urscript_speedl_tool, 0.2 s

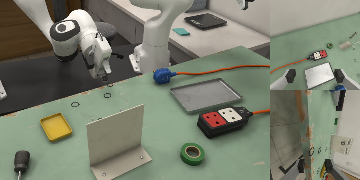R -81 514 780, 45 50 -74, 26 -87 -43, 40. L 344 209 674, 1 67 -74, -99 -8 -9, 80. Camera 1362, 3 60 80, 100 -5 0

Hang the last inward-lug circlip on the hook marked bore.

speedl(in_tool([-0.001, -0.001, 0.042, 0.00, 0.00, 0.00]), a=5) # right
rq_move(126) # right
speedl(in_tool([0.000, 0.000, 0.000, 0.00, 0.00, 0.00]), a=5) # left
rq_move(0) # left
